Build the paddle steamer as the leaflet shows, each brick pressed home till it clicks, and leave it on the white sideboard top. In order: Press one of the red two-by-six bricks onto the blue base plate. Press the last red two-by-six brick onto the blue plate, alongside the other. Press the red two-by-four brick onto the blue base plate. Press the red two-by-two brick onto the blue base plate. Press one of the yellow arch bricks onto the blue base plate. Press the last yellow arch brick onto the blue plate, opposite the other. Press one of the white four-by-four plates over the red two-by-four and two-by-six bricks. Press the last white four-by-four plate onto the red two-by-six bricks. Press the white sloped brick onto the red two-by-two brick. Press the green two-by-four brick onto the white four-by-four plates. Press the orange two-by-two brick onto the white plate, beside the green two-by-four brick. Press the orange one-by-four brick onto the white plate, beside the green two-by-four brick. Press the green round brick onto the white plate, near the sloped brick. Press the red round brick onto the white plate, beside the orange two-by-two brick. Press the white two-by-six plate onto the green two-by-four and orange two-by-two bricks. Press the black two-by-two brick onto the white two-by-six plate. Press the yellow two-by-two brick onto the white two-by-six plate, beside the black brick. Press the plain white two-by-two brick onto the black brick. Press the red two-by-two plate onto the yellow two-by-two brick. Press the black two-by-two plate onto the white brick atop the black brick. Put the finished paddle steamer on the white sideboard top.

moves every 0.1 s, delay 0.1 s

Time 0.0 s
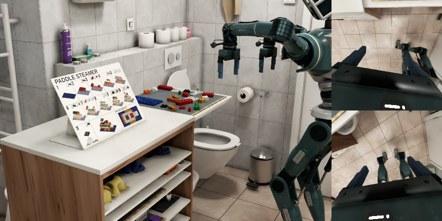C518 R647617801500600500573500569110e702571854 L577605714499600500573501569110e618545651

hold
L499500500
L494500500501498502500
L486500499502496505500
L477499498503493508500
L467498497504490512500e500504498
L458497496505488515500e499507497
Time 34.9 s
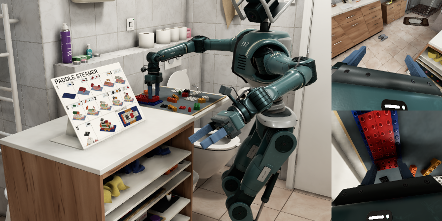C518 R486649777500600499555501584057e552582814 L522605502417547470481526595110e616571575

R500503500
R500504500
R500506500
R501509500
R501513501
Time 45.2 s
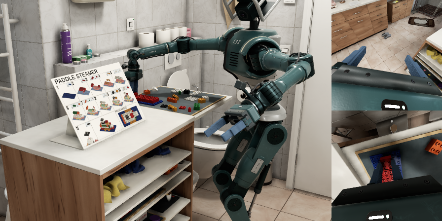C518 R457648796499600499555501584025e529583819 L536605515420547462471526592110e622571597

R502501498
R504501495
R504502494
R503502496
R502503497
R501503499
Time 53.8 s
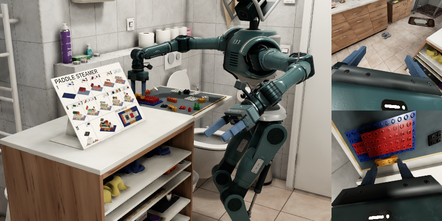C518 R465646774499600499583500445057e528582816 L536605515420547462471526592110e622571597

hold
hold
hold
R502501502
R504502504
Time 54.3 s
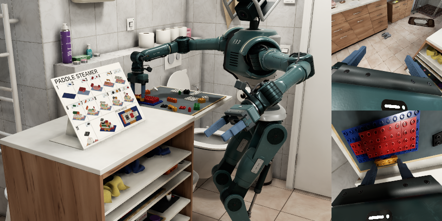C518 R465648774499600499583501445057e528583817 L536605515420547462471526592110e622571597

R504502505
R503502504
R502503502
R501504500
R500504500
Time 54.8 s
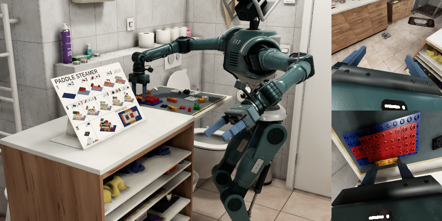C518 R466649776499600499583501445057e529584819 L536605515420547462471526592110e622571597

R500505500
R500507500
R501511500500500499500
R501515501
R502518501
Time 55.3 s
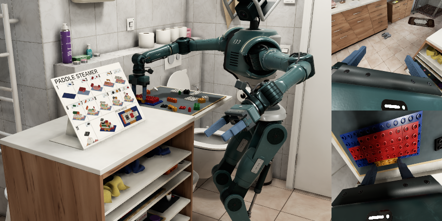C518 R466651776499600499583500445057e529585818 L537605515420547462471526592110e622571597

R502518501501500499500
hold
hold
hold
R501510501
R501502500500500500500
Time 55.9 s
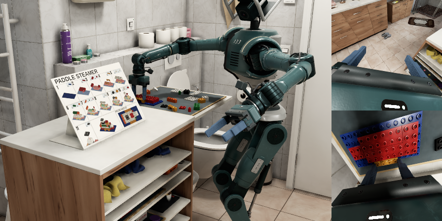C518 R466651776499600499583500445057e528585818 L537605515420547462471526592110e622571597

R500501500
R500501500500500500510
R500501500500500500504
hold
hold
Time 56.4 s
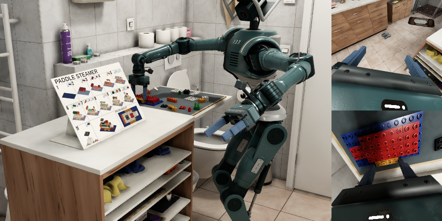C518 R466651776499600499583500445061e529584818 L536605515420547462471526592110e622571597

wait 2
R501493500
R504485497500501500500
R517480487500505500500
R532483477500508500500
R543489471500511500500e505490512
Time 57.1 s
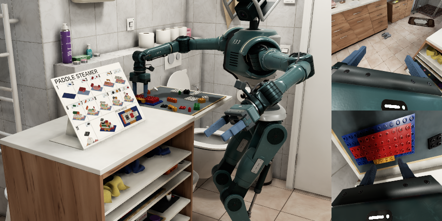C518 R471645772499600499581500441061e530581821 L536605515420547462471526592110e622571597

R547494468500514500500
R548499467500515499500
R548500467500515499500
R548502467500515499500
R547504468500514500500
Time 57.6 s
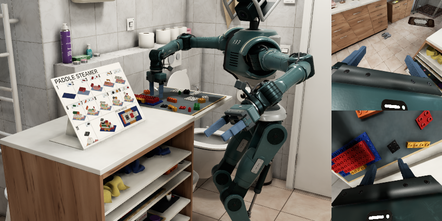C518 R495643756499600500564500423061e530580823 L536605515420547462471526592110e622571597

R540510472500511500500
R531514478500508499500
R518514487
R506512496
R501508500
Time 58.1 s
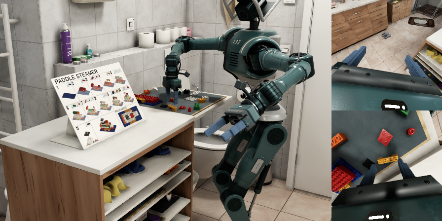C518 R511648745500600500552500415061e529583818 L536605515420547462471526592110e622571597

R500504500500500500500
hold
hold
hold
R502502501
R505503501500499500500
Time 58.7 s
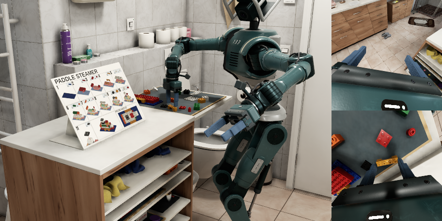C518 R511650745500600500552500415061e529584818 L536605515420547462471526592110e622571597

R504504501
R501503500
R500504500
R500505500
R500504500
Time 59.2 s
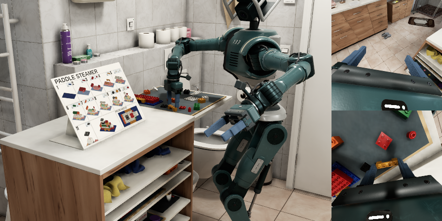C518 R513652745500600500553500415061e529585818 L536605515420547462471526592110e622571597

hold
R500501500500500500460
R500501500500500500460
R500501500500500500460
R500501500500500500490
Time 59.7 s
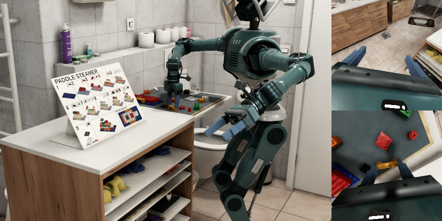C518 R513653745500600500553500415057e529585818 L536605515420547462471526592110e622571597

R500501500500500500490
R500501500500500500490
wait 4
R500493500
R499483502500499500500
R493471511500497500500
R485466522500494500500
R476473535500492500500
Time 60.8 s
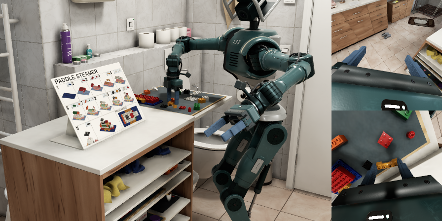C518 R511644748500600500555500417057e530580823 L536605515420547462471526592110e622571597

R471485545500490500500e516487529
R468494549500488500500
R467498550500487500500
R468501550500487500500
R467502550500488501500
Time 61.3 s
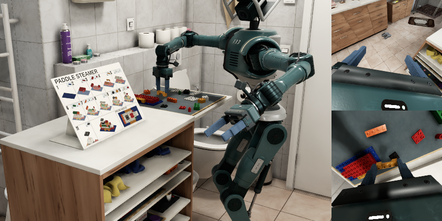C518 R495638772500600499571500429057e539577836 L536605515420547462471526592110e622571597

R468505549500488501500
R469509547500489501500
R476517536500492500500
R484523524500494500500
R493522511
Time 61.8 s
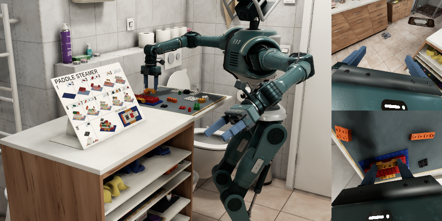C518 R480644794500600498582499443057e542580839 L536605515420547462471526592110e622571597

R498515503
R500508499
R500504499
hold
hold
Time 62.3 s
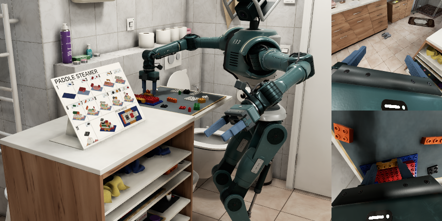C518 R479649796499600499583500445057e542582839 L536605515420547462471526592110e622571597

hold
R499500499
R497500497501500500500
hold
R499501499
R500502500
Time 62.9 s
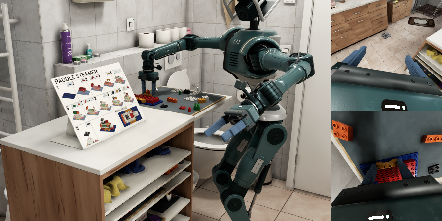C518 R478650795499600499583500445057e541582837 L536605515420547462471526592110e622571597

R500504500
R501507500
R501510501
R501514502500500499500
R502516502
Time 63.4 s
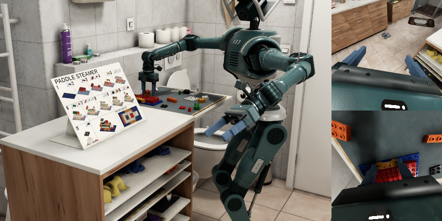C518 R478651795499600499583500445057e541583837 L537605515420547462471526592110e622571597

R502517502
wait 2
R501509502501500499500
R500502501500500500500
R500501500
R500500500500500501510
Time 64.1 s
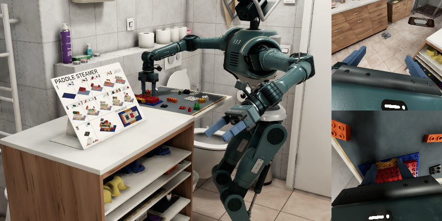C518 R478651795499600498583500445057e541583837 L536605515420547462471526592110e622571597

R500500500500500500504
hold
hold
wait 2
R501492500500499500500
R505484500500496500500
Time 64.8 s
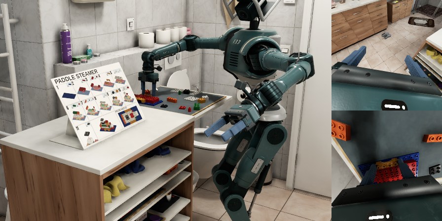C518 R478651795499600498583500445061e541583838 L536605515420547462471526592110e622571597

R522481500500487500500
R541485500500478500500e521489523
R553490500500470500500
R556495499500465499500
R555499499501463499500
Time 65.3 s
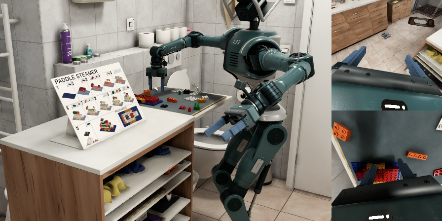C518 R496643795499600498597501477061e552578849 L536605515420547462471526592110e622571597

R554500500501462499500
R555501500500462499500
R555502500500462499500
R556504500501463499500
R554508500501466499500
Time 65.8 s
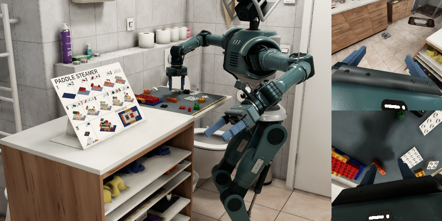C518 R524644795499600499590501543061e568579858 L536605515420547462471526592110e622571597

R546515500500472499500
R534521500500479499500
R518520500500488500500
R507515500500494500500
R501508500
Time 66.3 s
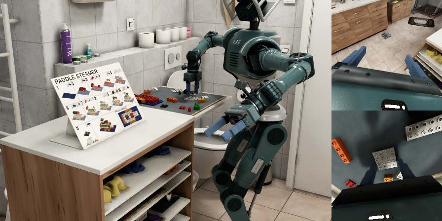C518 R542652795499600500567501574061e575581861 L536605515420547462471526592110e622571597

hold
R499501500
hold
hold
hold
R497502499500501500500e495498498
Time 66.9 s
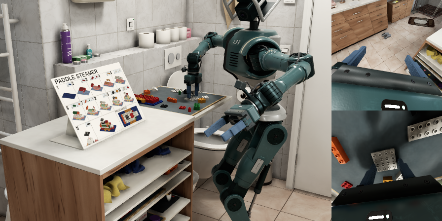C518 R542653795500600500566501575061e575581861 L536605515420547462471526592110e622571597

R495505499e494499498
R496505500e495498498
R499504500500500499500e498500500
R500503500
R500505500
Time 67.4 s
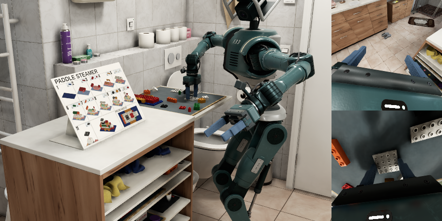C518 R540655794500600500567500574061e573581860 L536605515420547462471526592110e622571597

R500504500
hold
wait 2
R500502500500500500460
R500502500500500500460
R500502500500500500460
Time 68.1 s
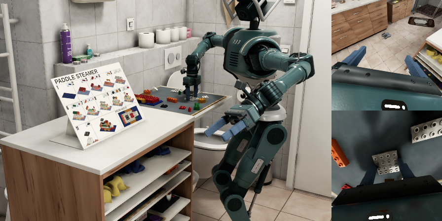C518 R540656794500600499567501574057e573581860 L536605515420547462471526592110e622571597

R500502500500500499490
R500502500500500499490
R500502500500500500490
hold
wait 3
R500492500
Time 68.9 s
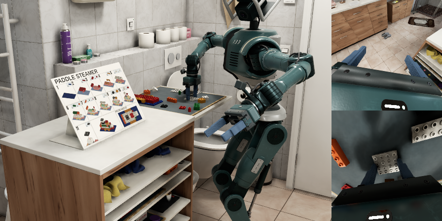C518 R540656794500600499567501574057e573581860 L536605515420547462471526592110e622571597

R497482499
R482471495500499500500
R466468491500497500500
R450476487500496500500
R441487484500495500500
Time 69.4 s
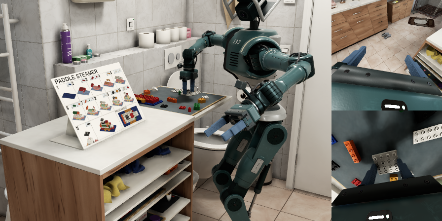C518 R531644792500600499565501576057e565578857 L536605515420547462471526592110e622571597

R437495483500495500500e454496472
R436499483500495500500e456496468
R436501483500495501500
R438502484500496501500
R446505486500497501500
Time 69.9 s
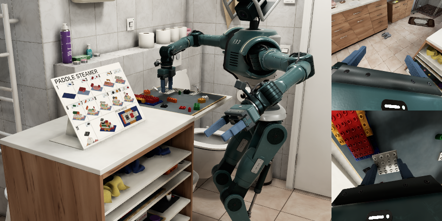C518 R498642783501600499558500582057e543578840 L536605515420547462471526592110e622571597

R456508489500497501500
R474511494
R489512498
R498509501
R500505501
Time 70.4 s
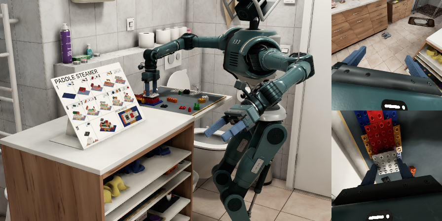C518 R482647779500600499555500583057e536581832 L536605515420547462471526592110e622571597

hold
R500501500
hold
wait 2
R501501501
R501502501
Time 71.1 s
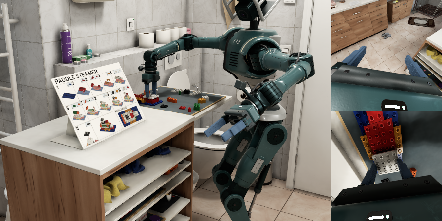C518 R482647779500600499555501583057e536581832 L536605515420547462471526592110e622571597

hold
R500503500
R500504500
R500507501
R500510501
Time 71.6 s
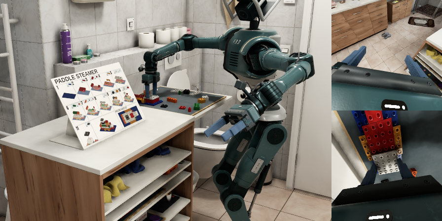C518 R483649779500600499555501583057e536581832 L536605515420547462471526592110e622571597

R501515501
R501520502501500499500
R502525502501500498500
R502528503
R502529503
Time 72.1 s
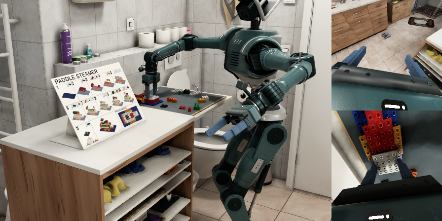C518 R483649779499600500555501583057e536582831 L537605515420547462471526592110e622571597

hold
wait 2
R501514501500500499500
R500503500500500500500
R500501500
R500500500500500500510
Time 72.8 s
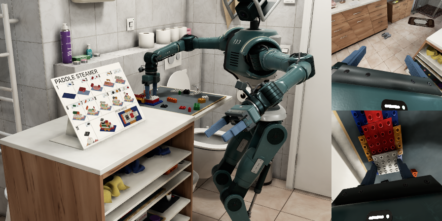C518 R483650779499600499555501583057e536582832 L536605515420547462471526592110e622571597

R500500500500500500504
hold
hold
hold
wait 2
R500493501500501500500
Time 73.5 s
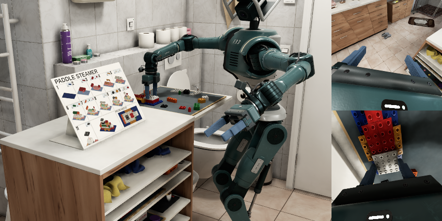C518 R483649779499600499555501583061e536582832 L536605515420547462471526592110e622571597

R502485504500503500500
R511481518500511500500
R522484533500520500500e525490531
R528490543500527500500e533491537
R530495545500530500500
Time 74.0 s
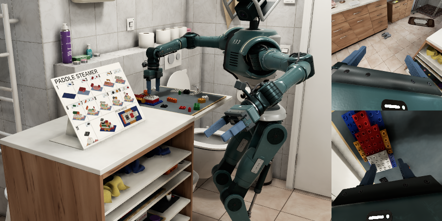C518 R488642788499600500571501571061e545578843 L536605515420547462471526592110e622571597

R530499545500533499500
R529499544500534499500
R529501543500535499500
R529501543500535500500
R529500544500534500500
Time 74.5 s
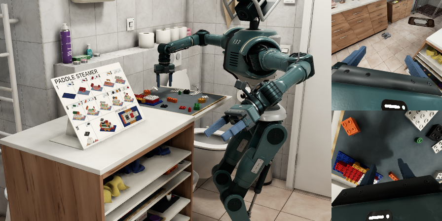C518 R504642812499600499598501517061e567578858 L536605515420547462471526592110e622571597

R529501544501534499500
R529503545501533499500
R529506543500530500500
R525512537500524500500
R519517529500518499500
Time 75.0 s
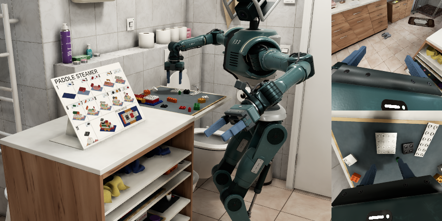C518 R519643834499600500592501460061e590577864 L536605515420547462471526592110e622571597

R510517516500510499500
R504513506500505500500
R501508501
R500504500
hold
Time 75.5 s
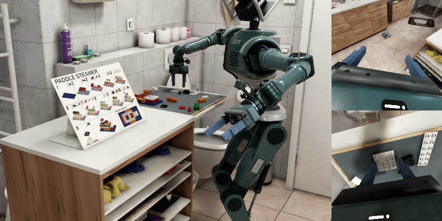C518 R523650840500600499585500448061e593577864 L536605515420547462471526592110e622571597

hold
hold
R498505499
R496509499
R495511499
R496509499
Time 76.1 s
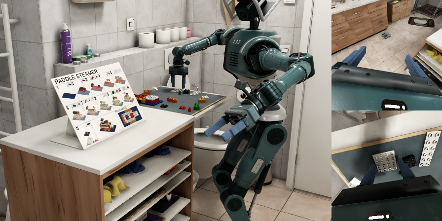C518 R522653840500600500586500448061e590578864 L536605515420547462471526592110e622571597

R497506499
R499504500
R500504500
R500505500
R500504500
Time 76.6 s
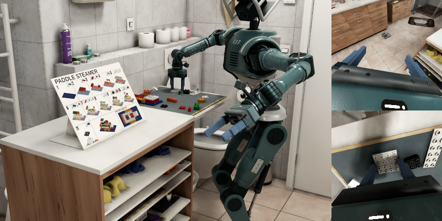C518 R521656840500600499586500448061e589578864 L536605515420547462471526592110e622571597

hold
R500502500500500500460
R500502500500500500460
R500502500500500500460
R500502500500500500490
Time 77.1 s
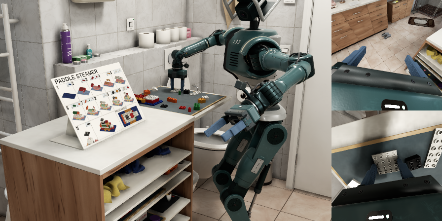C518 R520656840499600500586500448057e589578864 L536605515420547462471526592110e622571597

R500502500500500500490
R500502500500499500490
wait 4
R500493500
R498483498500497500500
R489472489500489500500
